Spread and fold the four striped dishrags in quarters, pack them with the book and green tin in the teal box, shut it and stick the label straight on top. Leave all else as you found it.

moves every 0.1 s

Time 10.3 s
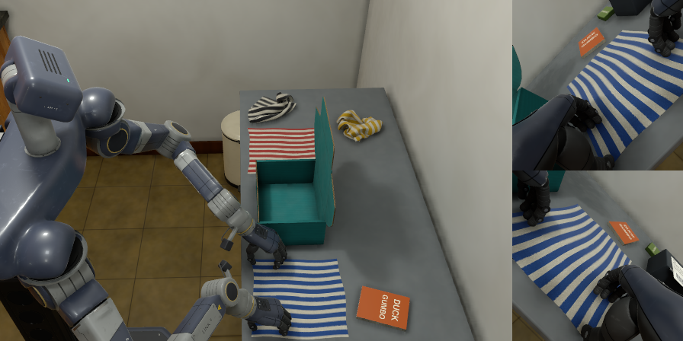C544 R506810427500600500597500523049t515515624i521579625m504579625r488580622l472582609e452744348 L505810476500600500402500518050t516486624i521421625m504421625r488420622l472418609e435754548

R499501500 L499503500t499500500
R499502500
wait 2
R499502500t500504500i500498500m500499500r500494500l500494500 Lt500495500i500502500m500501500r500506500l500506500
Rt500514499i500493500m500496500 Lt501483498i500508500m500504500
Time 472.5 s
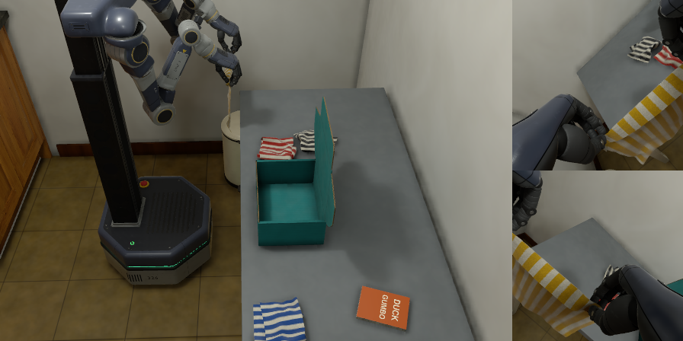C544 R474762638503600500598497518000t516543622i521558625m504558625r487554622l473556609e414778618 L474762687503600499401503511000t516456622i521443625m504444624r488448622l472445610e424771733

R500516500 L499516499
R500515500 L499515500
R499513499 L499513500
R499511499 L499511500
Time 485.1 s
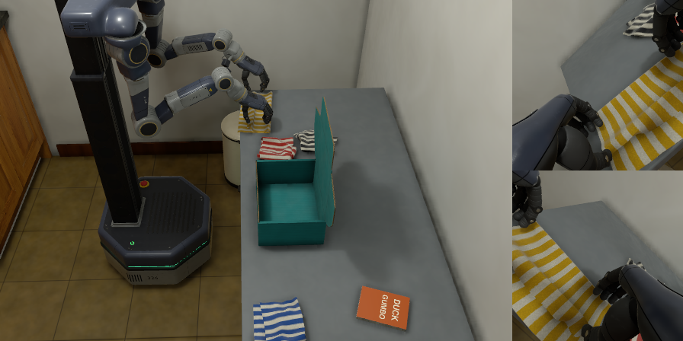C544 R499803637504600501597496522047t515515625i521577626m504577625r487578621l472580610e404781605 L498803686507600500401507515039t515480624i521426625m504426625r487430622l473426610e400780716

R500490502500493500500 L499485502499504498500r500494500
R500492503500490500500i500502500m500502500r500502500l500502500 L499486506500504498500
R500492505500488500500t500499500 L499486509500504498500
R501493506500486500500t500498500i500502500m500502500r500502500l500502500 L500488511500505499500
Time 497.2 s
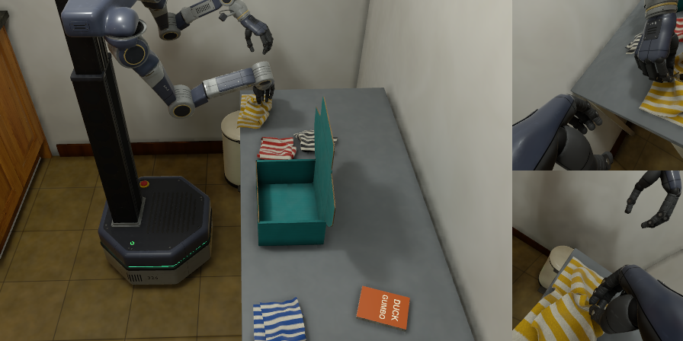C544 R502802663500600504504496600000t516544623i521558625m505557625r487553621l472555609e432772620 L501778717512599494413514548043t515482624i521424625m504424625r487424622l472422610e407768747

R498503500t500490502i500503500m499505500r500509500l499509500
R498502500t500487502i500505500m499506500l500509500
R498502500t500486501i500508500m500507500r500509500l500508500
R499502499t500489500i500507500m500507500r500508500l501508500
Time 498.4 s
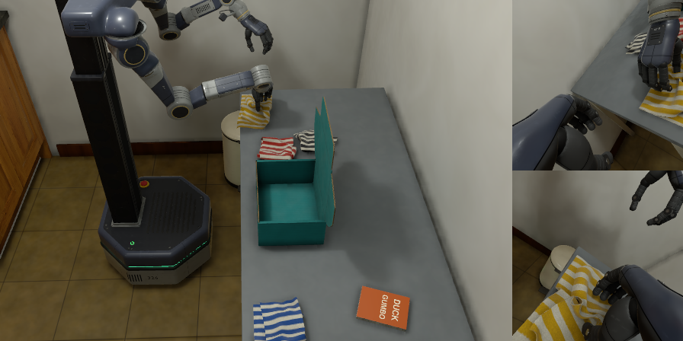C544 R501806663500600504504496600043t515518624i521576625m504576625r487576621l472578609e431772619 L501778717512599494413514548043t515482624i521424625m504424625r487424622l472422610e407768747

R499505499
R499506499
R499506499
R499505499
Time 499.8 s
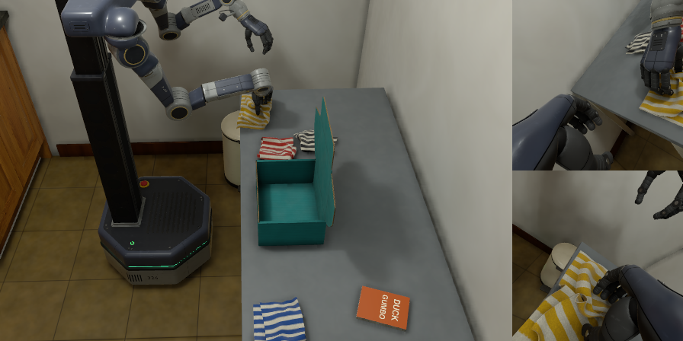C544 R501809663500600503505497600048t515516624i521579625m504579625r487579621l472581609e430773618 L501778717512599493413514548043t515482624i521424625m504424625r487424622l472422610e407768747

R499500496t500494500i500503500m500503500r500504500l500503500
R499500496t500493500i500503500m500503500l500503500
R499500496t500492500i500504500m500504500r500504500l500504500
R499500496t500493500
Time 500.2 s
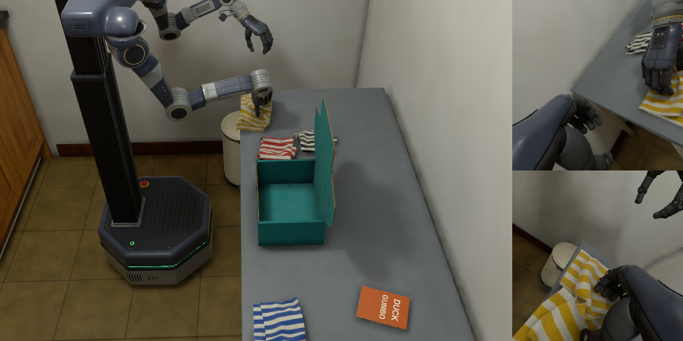C544 R501809661500600503505497600059t515509624i521583625m504583625r487584621l472586609e430773618 L501778717512599494413514548043t515482624i521424625m504424625r487424622l472422610e407768747

R499500496t500492500i500505500m500505500r500505500l501502500
R499500495l500503500
R499500495t500492500i500505500m500505500r500505500l501503500
R499500496i500504500m500504500r500504500l500504499
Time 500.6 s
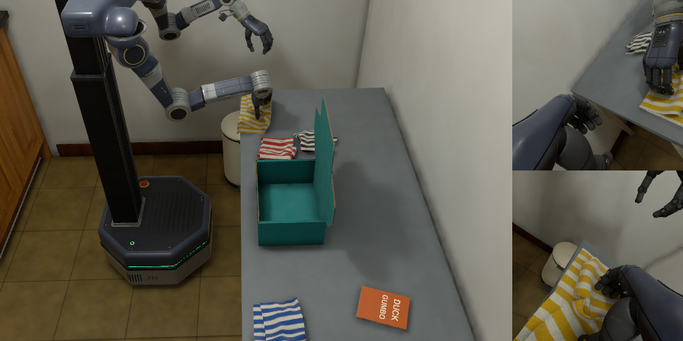C544 R501810660500600503505497600073t515500624i521588625m504588625r487589622l473590609e430773617 L501778717512599494413514548043t515482624i521424625m504424625r487424622l472422610e407768747

R499500496t500493499i500505500m500505500r500505500l500504498
R499499496t500494499i500505500m500505500r500505500l499506498
R499499496t500494499i500505500m500505500r500505500l499506498
R499499496t500497500i500505500m500505500r500505500l499506498
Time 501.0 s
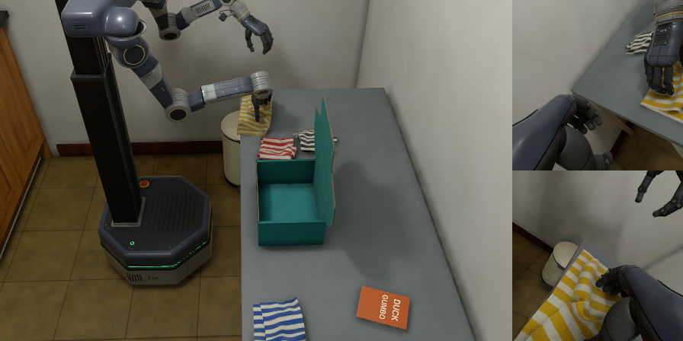C544 R500810658500600503505497600086t515493623i521595625m504594625r487595622l472596607e429774617 L501778717512599494413514548043t515482624i521424625m504424625r487424622l472422610e407768747

R499499496t500500501i500504500m500504500r500504500l500504498
R499500496i500504500m500504500r500504500l500503498
R499500496t500500501i500504500m500504500r500504500l500504498
R499499496t500498500i499503500m500504500r500504500l500505498
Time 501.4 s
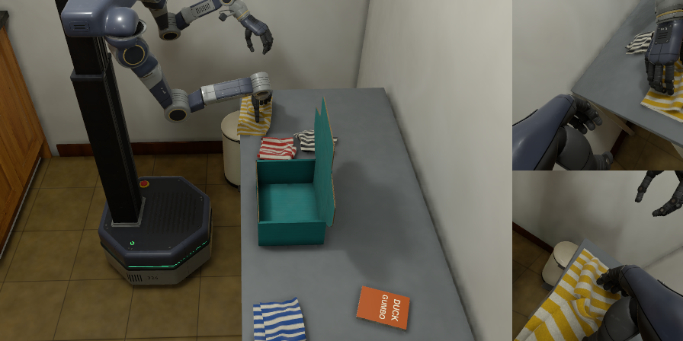C544 R500809657500600503505497600092t515493624i522601625m504600625r487601622l472598606e429774616 L501778717512599494413514548043t515482624i521424625m504424625r487424622l472422610e407768747

R499500496t501496499i499504500m500505500r500504500l500506497
R499500496t501495498i500503499m500504500r500504500
R499500496t501494498i500504499m500505500r500504500l500504498
R499500496
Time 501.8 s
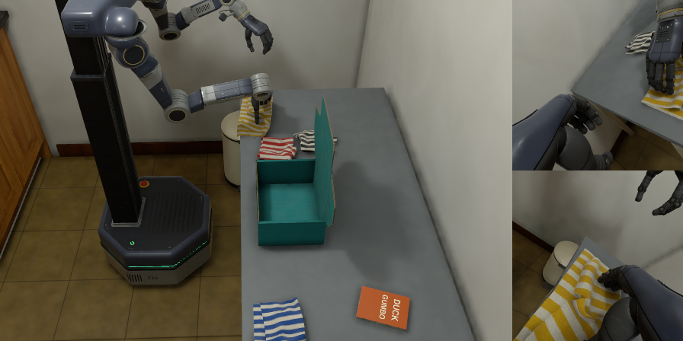C544 R500810656500600503505497600096t515488623i521606624m503606625r487606622l472603603e429774616 L501778717512599494413514548043t515482624i521424625m504424625r487424622l472422610e407768747

Rt500499500
R499499499
hold
hold
R499498499t500501500i500499500m501499500
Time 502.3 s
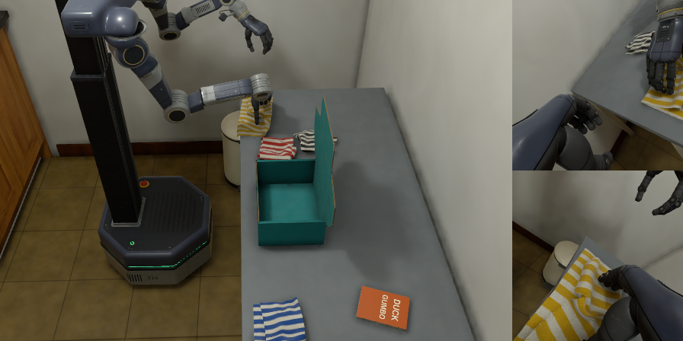C544 R500810655500600503505497600096t515487623i521606624m504607625r487606622l472604602e429774616 L501778717512599494413514548043t515482624i521424625m504424625r487424622l472422610e407768747

R499496499t500502501i500498501r501499500l499500500
R499494499499500500500
R499493499t500502501i500498501m500498500r500498500l500499501
R498492500
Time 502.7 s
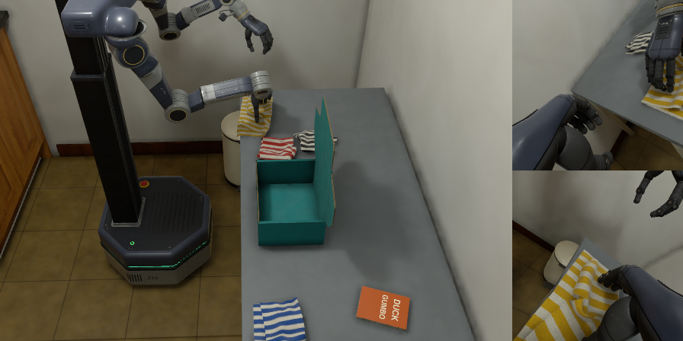C544 R500807655500600502505498600096t515490624i521604625m504605625r488605622l472603603e430774616 L501778717512599494413514548043t515482624i521424625m504424625r487424622l472422610e407768747

R497491499t500503501i500498501m500497500r500497500l500499501
R497491499499500500500t500506502i500498501m500499501
R497492498t500503500i500498500m500497500r500497500
R496494498t500502500i500499500m500499500r500497500l500499501
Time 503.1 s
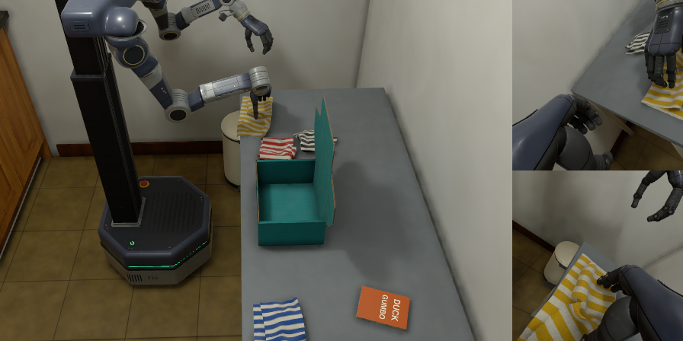C544 R499804655500600501505499600091t515495625i521599626m504602626r488601622l472600605e430774616 L501778717512599494413514548043t515482624i521424625m504424625r487424622l472422610e407768747

R495496498t500505501i500499500m500498500r500496500l500498501
R494497497t500503500m500495500r500496500l500497501
R492497496t500504500i500498499r500495500l500498501
R490497495i500498498m500496500r500496500
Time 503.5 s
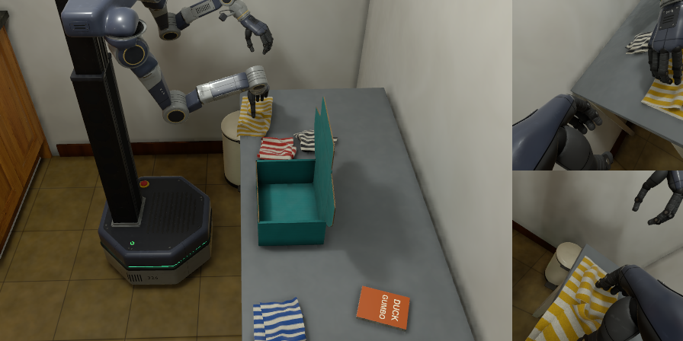C544 R496802654500600501505499600081t516499625i520593628m504597625r488596622l472598606e428774616 L501778717512599493413514548043t515482624i521424625m504424625r487424622l472422610e407768747

R490498495t499502500i501498498m500495500r500495500l500495502
R490499495t499503500i501498498r500496500l500498501
R490499495i500500499m500495500r500495500l500495502
R490501495t500503500i500497500m500495500l500496502
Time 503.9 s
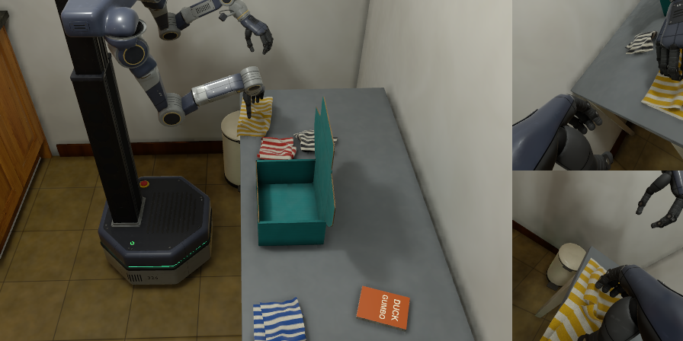C544 R492802652500600501505499600075t515502625i521591626m504592625r488590622l472593608e424776614 L501778717512599493413514548043t515482624i521424625m504424625r487424622l472422610e407768747

R490502496i500496500m500495500r500496500l500498501
R491503496t500502500i500496500m500495500r500497500l500496501
R493504497t500502500i500497500r500497500
R495506498i500498500
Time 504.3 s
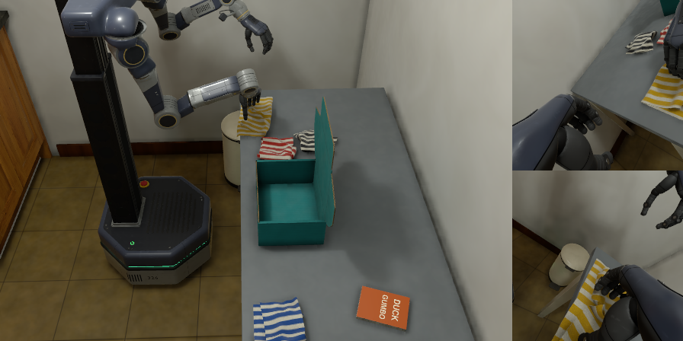C544 R489804651500600501505499600067t515504625i521587626m504586625r488586622l472588609e421777612 L501778717512599494413514548043t515482624i521424625m504424625r487424622l472422610e407768747

R498506498t500502500
R499506499t500502500
R499507499
R499507499t500502500
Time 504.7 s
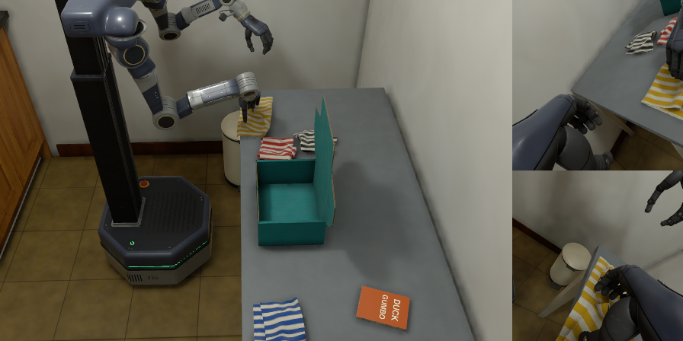C544 R489807651500600501505499600065t515506625i521586626m504586625r488586622l472588609e420778612 L501778717512599494413514548043t515482624i521424625m504424625r487424622l472422610e407768747

R499506499t500501500i500499500m500499500r500495500l500494500
R499505499t500505500i500496500m500497500
R499503499t500499500i500500499m500499500r500499500l500499500
Rt500505500i500498500m500498500r500498500l500499500
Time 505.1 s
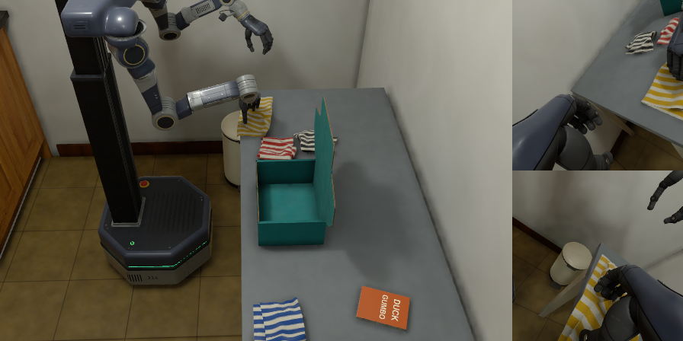C544 R489809651500600501505499600061t515508625i521584625m505584626r488582622l472584609e419778611 L501778717512599494413514548043t515482624i521424625m504424625r487424622l472422610e407768747

R499500500t500499500i500502500m499501500r500504500l501502500
hold
R499500499
Rm500501500l500502500
hold
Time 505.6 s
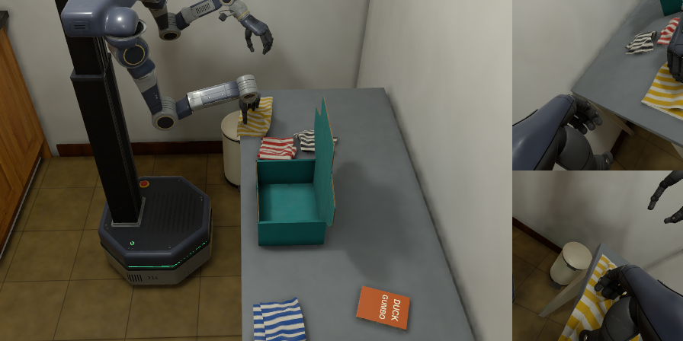C544 R489809651500600501505499600062t515508625i521585625m504585625r488586622l473586609e419778611 L501778717512599494413514548043t515482624i521424625m504424625r487424622l472422610e407768747

R500501499l500502500
R499502499
R499502499t500500499l500501500
R499503499t500497499i500503500m500503500r500503500l500503500
R499503498m500504500
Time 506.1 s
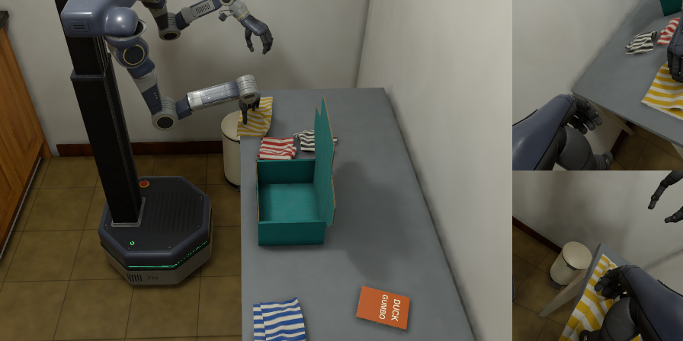C544 R489810651500600501505499600063t515508624i521586625m504585625r488586622l472589609e419778611 L501778717512599494413514548043t515482624i521424625m504424625r487424622l472422610e407768747

R499502497t500495500i500504500m500506500r500504500l500503499
R499502496t500493500i500503500m500507500r500503500l500503499
R499503495
R499503495t500490500i500504500m501508500r500504500l500504498
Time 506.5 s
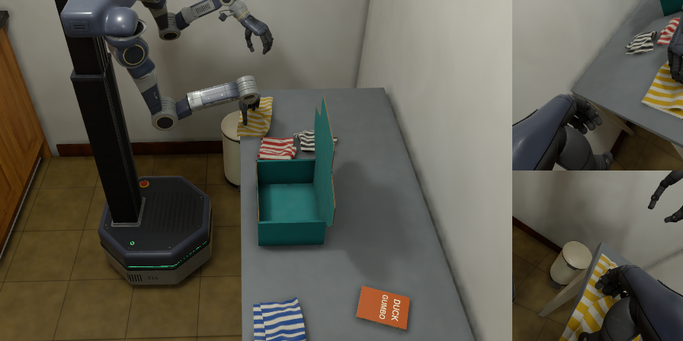C544 R489810650500600501505499600071t515505624i521590625m504591625r488590622l473592608e419778611 L501778717512599493413514548043t515482624i521424625m504424625r487424622l472422610e407768747

R498502495l500503499
R498502494t500488499i500505500m501509500r500505500l500504498
R498503495t501490499i500505500m500508500r500505500l499506498
R498503495t501490499i500505500m500508500r500505500l499505498
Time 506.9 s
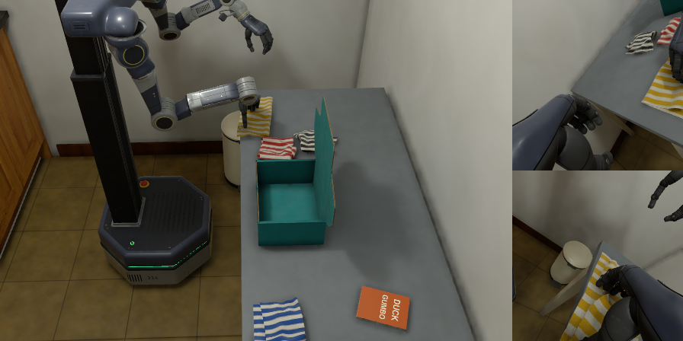C544 R489810648500600501505499600088t515494624i521596626m504599625r488596622l473595607e419778611 L501778717512599494413514548043t515482624i521424625m504424625r487424622l472422610e407768747

R499502495t501491498i500505500m500509500r500506500l499506497
R499502495t501493498r500504500
R499502496t501494498i500504500m500507500r500505500l500504498
R498502496t501497499
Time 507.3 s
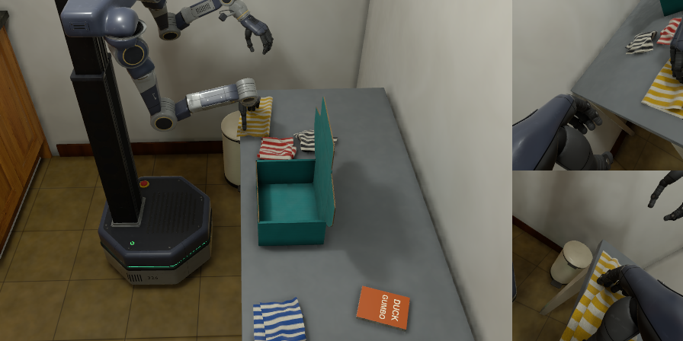C544 R489810647500600501505499600096t515485622i521602625m505607625r488602622l472599605e418778610 L501778717512599494413514548043t515482624i521424625m504424625r487424622l472422610e407768747

R498502496t500496498i500504499m499506499r500504500l500505497
R498502497t500498499r500503500l500503498
R498502497t500500499m500502500
R499502498t500502501
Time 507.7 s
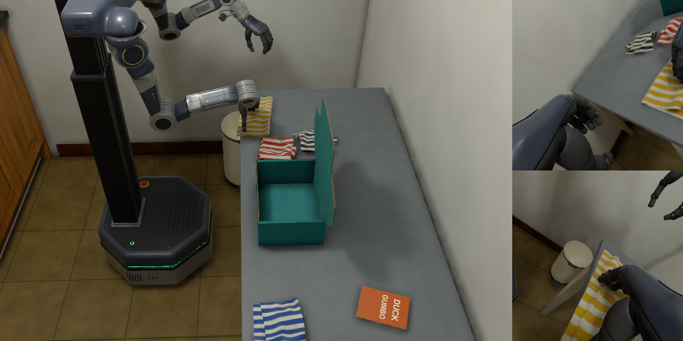C544 R488810645500600501505499600096t516482621i521606624m504612624r487607622l473601604e418778610 L501778717512599494413514548043t515482624i521424625m504424625r487424622l472422610e407768747

Rt500503501m500499501
R499502499t500503501m500497501
Rt499504501m500496501
Rt499504501m500495501
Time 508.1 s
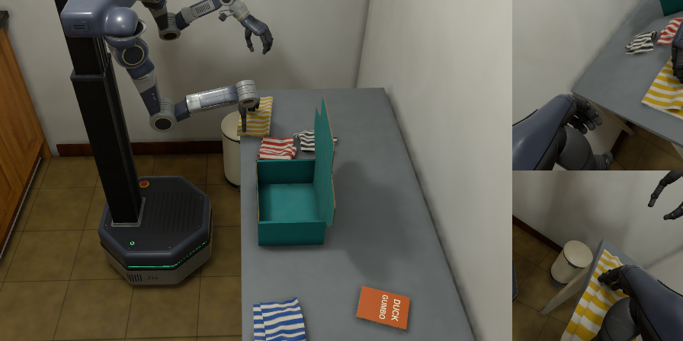C544 R489810645500600501505499600096t515484622i521606624m504612624r487607622l473601604e418778610 L501778717512599494413514548043t515482624i521424625m504424625r487424622l472422610e407768747

Rt499504501m500494501
Rt500504501m500493502
Rt500504501m500493502
Rt500504501m500493502
Rt500504501m500493502
Rm500493501
Rt501504500m500493501
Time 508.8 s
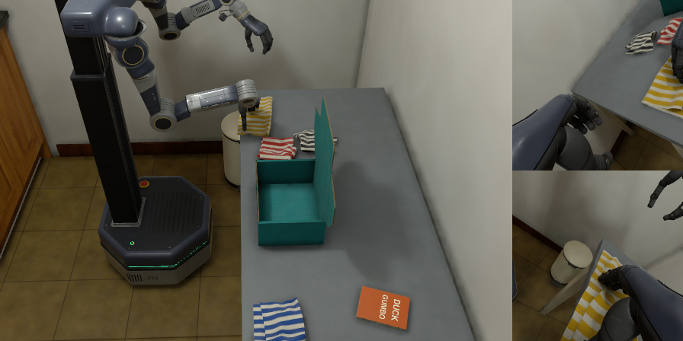C544 R489810646501600501505499600096t515490623i521606624m504607625r487607622l473602604e418778610 L501778717512599494413514548043t515482624i521424625m504424625r487424622l472422610e407768747

Rt501503500m500493501
Rt501502500
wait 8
Rm500495502
hold
hold
hold
hold
hold
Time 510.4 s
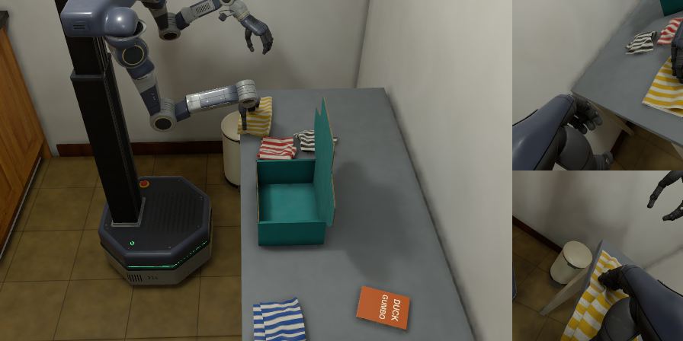C544 R489810646501600502505498600096t515491623i521606624m504606626r487607622l472603603e418778610 L501778717512599494413514548043t515482624i521424625m504424625r487424622l472422610e407768747

hold
Rm500495501
hold
hold
Rm500495500
hold
hold
Rm500496501
Rm500497501
hold
hold
hold
Rt501501500m500497501
hold
Rm500498501
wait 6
Rm500498501
hold
hold
Rm499499501
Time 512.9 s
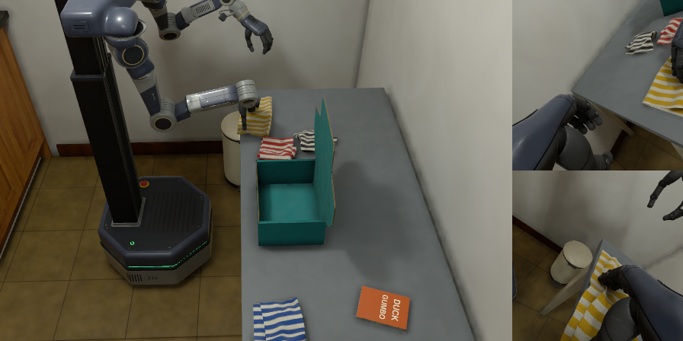C544 R489810645501600502505498600096t516491622i521606624m504606626r487607622l472603603e418778610 L501778717512599494413514548043t515482624i521424625m504424625r487424622l472422610e407768747

hold
hold
Rm500499501
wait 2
R499500499500500500500
R499499499499500501500t501503501i500498500m500497500r500498500l499500500
R499496500t501501501i500499500m500498500r500499500l500501499
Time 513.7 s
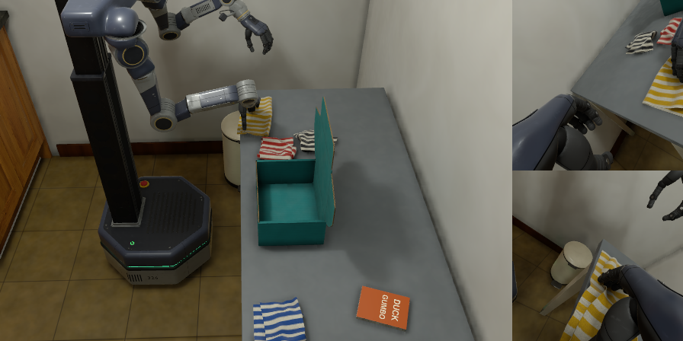C544 R489810645500600501505499600096t516493623i521604624m504605626r487606622l472602603e418778610 L501778717512599494413514548043t515482624i521424625m504424625r487424622l472422610e407768747

R499493500t500503502i500499501m500497500r500498500l500501500
R500490501501499500500t499498501m500500499r500500499
R501490501r500499500
R502492502t499497499
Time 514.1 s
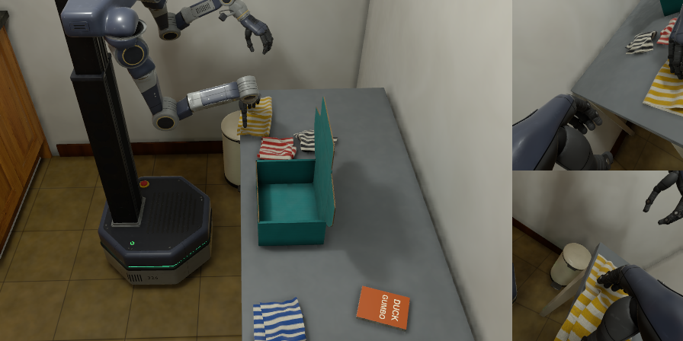C544 R489806646500600502504498600096t515491624i521602625m504604625r487605622l472603603e420778611 L501778717512599494413514548043t515482624i521424625m504424625r487424622l472422610e407768747

R503495503t499500500i499500500m500499500r500499500l500499501
R504496505i500501500r500499500
R506496506i500499500m500498500r500498500l500498501
R508497507t500501500i500499500
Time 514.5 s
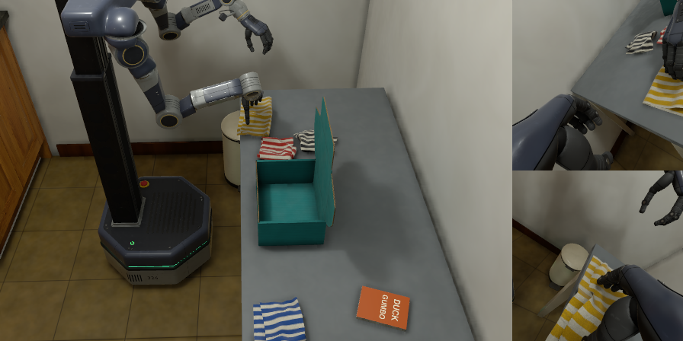C544 R492804649500600502504498600095t515491624i521600626m504602625r488603622l472600604e423777612 L501778717512599494413514548043t515482624i521424625m504424625r487424622l472422610e407768747

R508497508t500502500m500498500r500498500
R508498508t500505501
R508499507t500502500m500498500r500498500l499501500
R509501507t500504501i500505499
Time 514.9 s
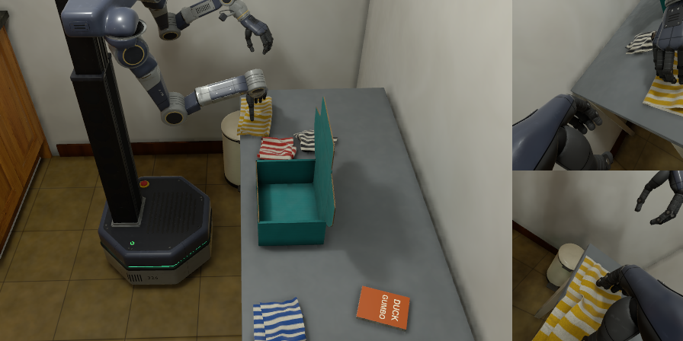C544 R496804652499600502504498600089t515495625i521597627m504600625r488601622l472599605e427775614 L501778717512599494413514548043t515482624i521424625m504424625r487424622l472422610e407768747

R509502508t500507501i500503499m500497500r500498500
R508503507t500499500i500501499m500499500
R506505506t500498500i500500499l500499500
R503506503t500497499i500499499
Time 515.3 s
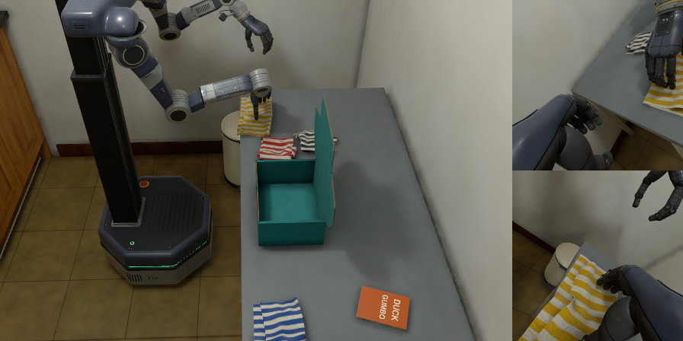C544 R500806656499600502504498600089t515495625i521599625m504599625r488600622l472599605e430774616 L501778717512599494413514548043t515482624i521424625m504424625r487424622l472422610e407768747

R501507500
R500507499l501498501
R499507499t500499500
R499506499
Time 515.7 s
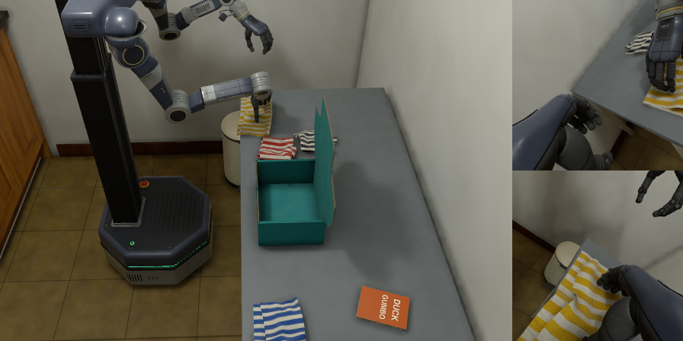C544 R500809656499600502504498600089t515495624i521598625m504599625r488600622l473597606e430774615 L501778717512599494413514548043t515482624i521424625m504424625r487424622l472422610e407768747

R499504499
Rl500501500
hold
R499501499l500502499
hold
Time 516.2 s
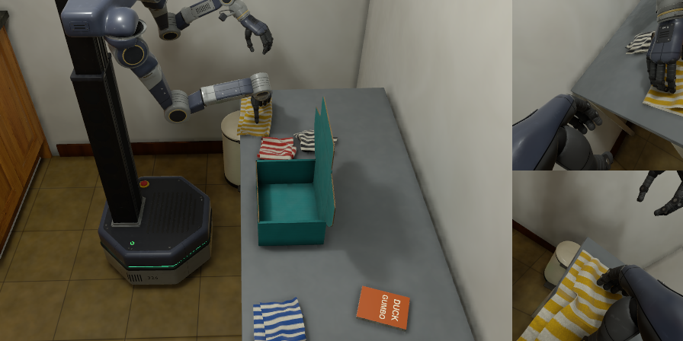C544 R500810656500600502504498600089t515495625i521598625m504599625r488600622l473598606e429774615 L501778717512599493413514548043t515482624i521424625m504424625r487424622l472422610e407768747

hold
R499501499l499502499
R499502499
R499503499
Rt500504499i500497500m500496500r500496500l499500500
Rt500504501i500496501m500498501r500493500l500497501
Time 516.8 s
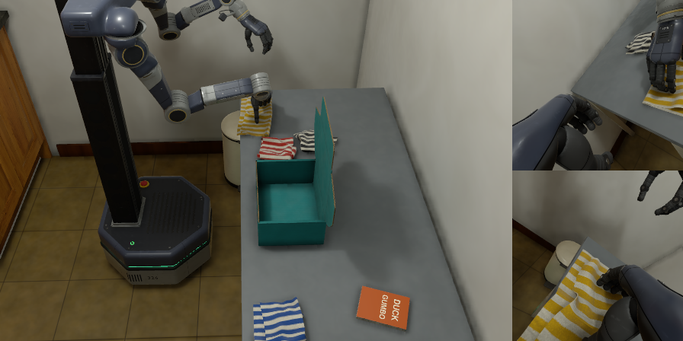C544 R500810656500600502504498600087t515495624i521596625m504598625r488597622l472595607e429774615 L501778717512599494413514548043t515482624i521424625m504424625r487424622l472422610e407768747

Rt500511502i500493501m500496501r500493500l500497502
R499503498t501517502i500491501m500494500r500494500l500498501
R499504499t500517501i500492500m500494500
hold
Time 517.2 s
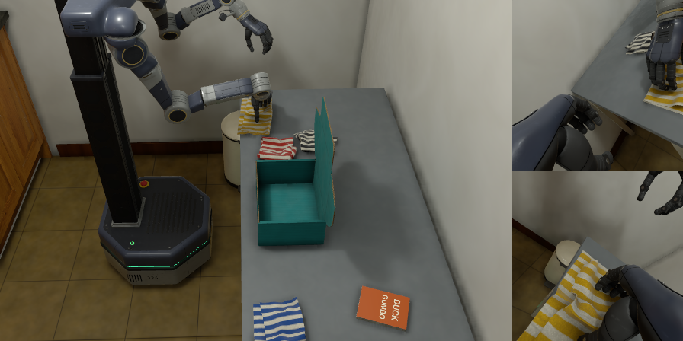C544 R500810655500600501504499600072t515503625i521587626m504593625r488590622l473592608e430774615 L501778717512599494413514548043t515482624i521424625m504424625r487424622l472422610e407768747

R498504500t501513500i500497500m500497500r500498500l500498501
Rt501513500i500496500m500496500r500496500l500496501
R498503499t501512500i500496500m500495500r500496500l500496501
Rt501512500i500495500m500495500r500496500l500496500
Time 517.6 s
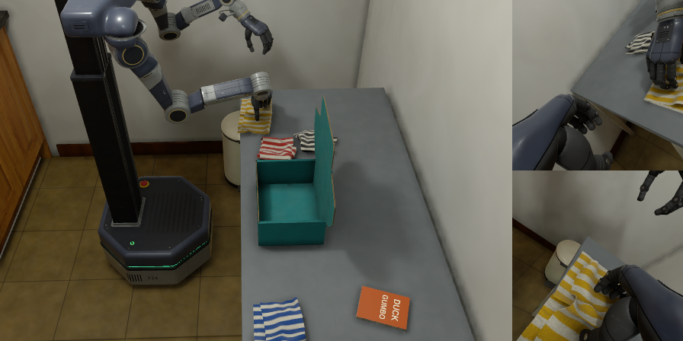C544 R500809655500600501504499600060t515510625i521583626m504588625r488586622l473588609e430774615 L501778717512599494413514548043t515482624i521424625m504424625r487424622l472422610e407768747

Rt501512499i500495500m500495500r500495500l500496500
R498504500t501512498i500495499m500495499r500494500l500495500
Rt501512498i500493499m500493499r500493500l500493500
Rt501512498i500492499m500492500r500492500l500492500
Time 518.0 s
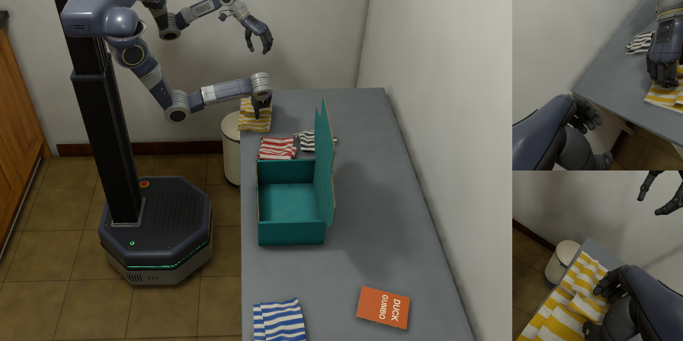C544 R500810656500600501504499600042t515521624i520575625m504581624r488579622l473580609e430774615 L501778717512599494413514548043t515482624i521424625m504424625r487424622l472422610e407768747

Rt501510498i500493499m500492500r500493500l500493500
Rt501509499i500493499m500493500r500493500l500494500
Rt500507499i500494499m500494499r500494500l500494500
R499503499t500506500i500495500m500495500r500495500l500495500
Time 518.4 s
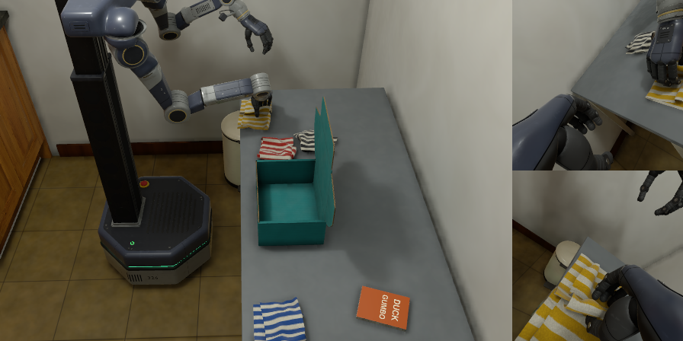C544 R500810656500600502504498600024t516530622i520567624m504572624r488570622l473572609e429774615 L501778717512599494413514548043t515482624i521424625m504424625r487424622l472422610e407768747

Rt500505499i500496500m500496500r500496500l500496500
R499503499t500505499i500496500m500496500r500496500l500496500
Rt500505499i500495499m500496500r500496500l500496500
Rm500496500r500496500
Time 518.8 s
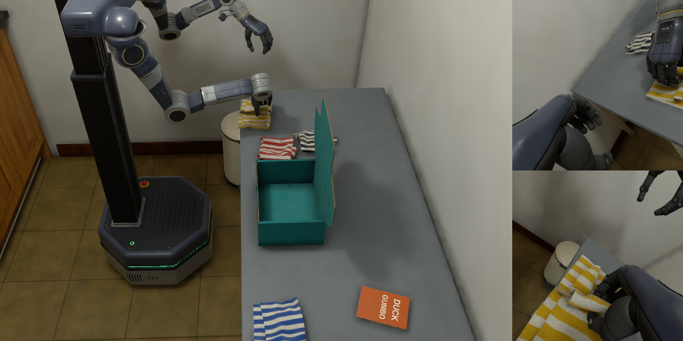C544 R500810656500600502504498600015t516535621i520563624m504568624r488565622l472567609e429774615 L501778717512599493413514548043t515482624i521424625m504424625r487424622l472422610e407768747

R499504498t500504500i500496500m500496500l500497500
Ri500497500r500498500
Rt500504499i500496499m500497500r500498500l500497500
Rt500504499i500496499m500496500r500497500l500497500
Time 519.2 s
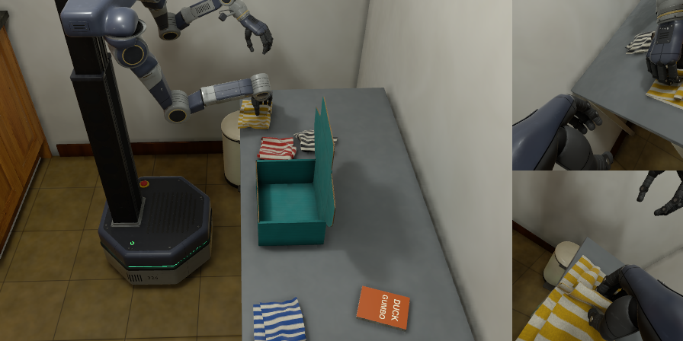C544 R500810656500600503504497600009t516539621i520560624m504565624r488562622l472563609e430774615 L501778717512599493413514548043t515482624i521424625m504424625r487424622l472422610e407768747

Ri500496499
R498504497m500497500r500498500l500498500
Rt500503499i500497500r500498500
Ri500497500m500498500l500499500
Rt501503499m500498500l500499500
Rt501504499i500496499m500498500r500499500l500499500
Rm500498500l500499500
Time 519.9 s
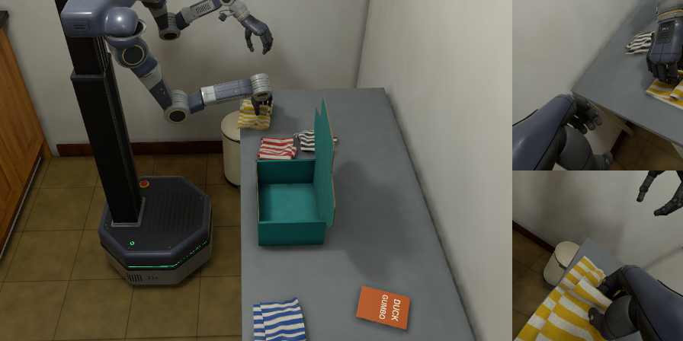C544 R500810656500600503504497600005t516539621i521558624m504561624r488558622l472560609e429774615 L501778717512599493413514548043t515482624i521424625m504424625r487424622l472422610e407768747

Rr500499500l500499500
Rt500505499m500498500r500499500l500499500
R499500499500500500500i500496499
R499500498l500499500
R499500498499500500500i500495499m500498500r500499500l500499500
R499496498t501505498r500498500l500498500
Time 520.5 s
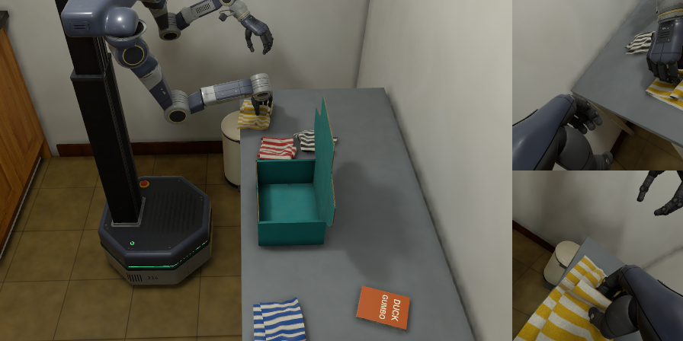C544 R500810656500600502504498600003t516540622i521557624m504559624r488557622l472558609e429774615 L501778717512599494413514548043t515482624i521424625m504424625r487424622l472422610e407768747

R500492499i500495499m500498500
R501489499t501506498m500498500
R501489499i500496499
R501489499i500495499r500499500l500499500
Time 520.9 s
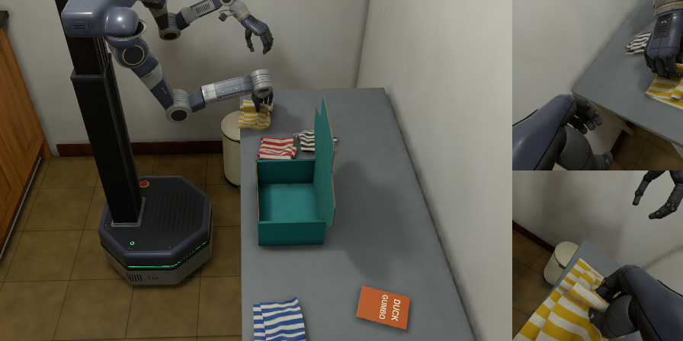C544 R501806656500600502504498600002t516540622i521556624m504558624r488555622l472557609e430773616 L501778717512599494413514548043t515482624i521424625m504424625r487424622l472422610e407768747

R501488499t501507498m500498499
R501488500501500500500r500498500
R501488500l501499500
R501488499i499494498
